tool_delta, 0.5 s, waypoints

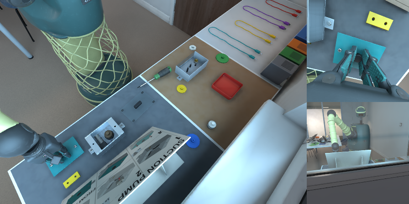R -360 615 93, 0 100 -1, -72 0 -69, 18. Camera 645, -1 89 46, 100 1 0

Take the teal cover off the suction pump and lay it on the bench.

R500499510501500500482
